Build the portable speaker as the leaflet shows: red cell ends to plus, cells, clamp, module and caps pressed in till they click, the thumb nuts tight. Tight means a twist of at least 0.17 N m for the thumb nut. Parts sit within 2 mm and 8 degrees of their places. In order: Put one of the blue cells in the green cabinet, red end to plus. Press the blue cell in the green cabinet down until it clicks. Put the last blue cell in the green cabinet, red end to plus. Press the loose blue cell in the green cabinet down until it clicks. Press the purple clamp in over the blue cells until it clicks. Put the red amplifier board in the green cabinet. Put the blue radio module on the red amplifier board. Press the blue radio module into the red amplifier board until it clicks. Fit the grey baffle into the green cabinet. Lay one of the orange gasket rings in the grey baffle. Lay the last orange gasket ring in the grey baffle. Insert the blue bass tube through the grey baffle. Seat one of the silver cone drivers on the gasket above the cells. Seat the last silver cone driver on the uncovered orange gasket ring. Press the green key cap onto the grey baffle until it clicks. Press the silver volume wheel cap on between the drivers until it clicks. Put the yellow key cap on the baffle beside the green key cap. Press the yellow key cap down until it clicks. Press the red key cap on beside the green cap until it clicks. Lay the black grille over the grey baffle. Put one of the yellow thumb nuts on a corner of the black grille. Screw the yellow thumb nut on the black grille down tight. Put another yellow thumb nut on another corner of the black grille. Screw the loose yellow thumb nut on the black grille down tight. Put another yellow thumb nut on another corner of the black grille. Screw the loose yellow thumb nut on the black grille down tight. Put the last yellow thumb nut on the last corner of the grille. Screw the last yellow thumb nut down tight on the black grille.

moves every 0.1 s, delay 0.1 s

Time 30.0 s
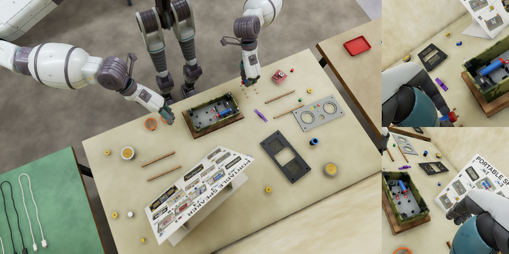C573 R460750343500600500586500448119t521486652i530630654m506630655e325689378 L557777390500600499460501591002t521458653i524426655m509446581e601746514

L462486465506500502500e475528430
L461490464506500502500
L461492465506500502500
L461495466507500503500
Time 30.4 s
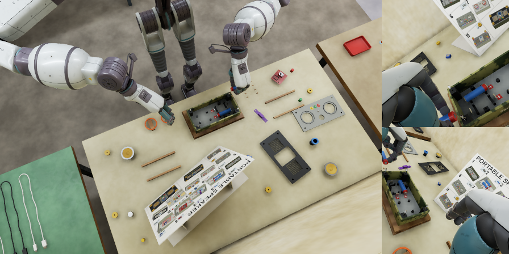C573 R460750343500600500586500448119t521486652i530630654m506630655e326689378 L540769374496600507459492591002t521458653i524426655m509445579e588760479

L466502470506500502500
L476514478504500502500
L487521487503500502500
L495521496
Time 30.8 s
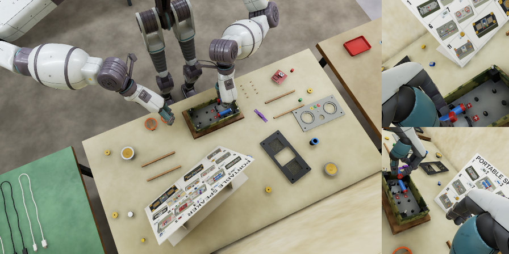C573 R460750343500600500586500448119t521486652i530630654m506630655e326689378 L527772363493599516460483590002t521458653i524426655m509445579e578764464

L500514500
L501507501500500500500
hold
hold
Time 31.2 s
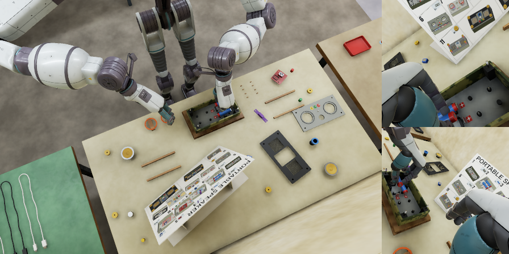C573 R460750343500600500586500448119t521486652i530630654m506630655e325689378 L527777362492598517460482590002t521458653i524426655m509445579e578765466

hold
L500508500500498500500e501501502
L500517501500496499500
L500523501501495498500
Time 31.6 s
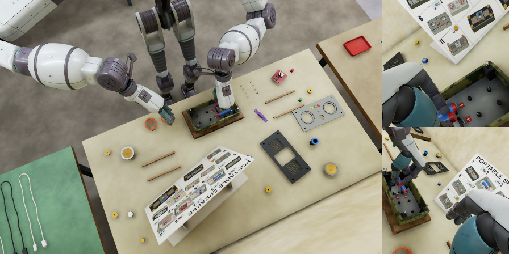C573 R460750343500600500586500448119t521486652i530630654m506630655e325689378 L527780362492598517458481589002t521458653i524426655m509445579e578765467

L499521500501496498500
L499516500t503486496
L500509500
hold
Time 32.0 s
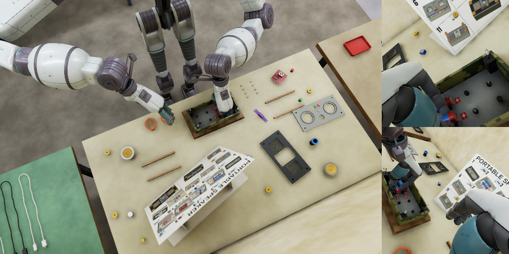C573 R460750343500600500586500448119t521486652i530630654m506630655e325689378 L526787362493598518454481587002t521458653i524426655m509445579e576767468

hold
L500502500500499500500
hold
hold
